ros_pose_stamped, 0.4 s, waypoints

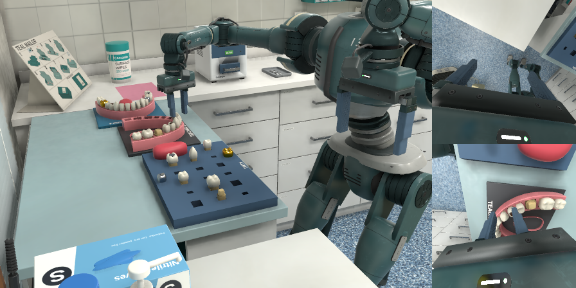R 412 -372 106, 0 1 -100, 99 12 0, 33. L 391 329 251, 0 0 -100, 0 -100 0, 110. Base. Camera 953 765 530, -47 -79 -40, -85 52 -3
right_pose: {position: {x: 0.4122, y: -0.3723, z: 0.1063}, orientation: {x: -0.664, y: -0.748, z: -0.002, w: 0.003}}
right_gripper: {position: 0.0333}
left_pose: {position: {x: 0.3911, y: 0.3289, z: 0.2513}, orientation: {x: 1.000, y: 0.001, z: 0.000, w: 0.000}}
left_gripper: {position: 0.1100}
base: {forward: 0.0000, left: 0.0000, turn_left: 0.000}

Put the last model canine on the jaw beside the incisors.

right_pose: {position: {x: 0.4576, y: -0.2121, z: 0.1029}, orientation: {x: -0.764, y: -0.646, z: 0.002, w: 0.001}}
